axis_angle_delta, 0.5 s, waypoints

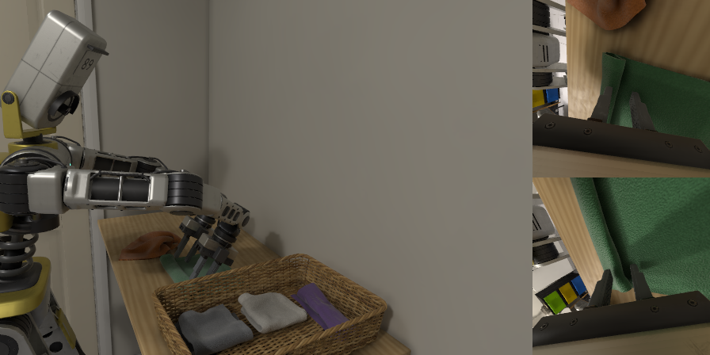R 422 -119 33, -54 -3 -84, 84 5 -54, 30. L 412 48 34, -54 -3 -84, 84 5 -54, 30. Base. Camera 181 -1028 532, 43 88 -21, 90 -43 4

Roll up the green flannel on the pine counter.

right position: 0.0 0.1 2.5; rotation: 0.06 -1.00 0.00 14.0
left position: 0.1 -0.1 2.5; rotation: 0.04 -1.00 0.00 14.0
base: 0.0 0.0 0.0
